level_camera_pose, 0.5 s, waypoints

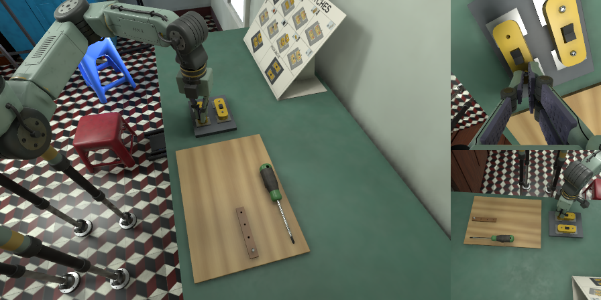R -84 497 498, 1 100 0, 98 -1 -19, 6. Camera 552, -2 81 59, 100 2 0
R479624374501600500598499481006

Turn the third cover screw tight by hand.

R478625375501600500573499432000
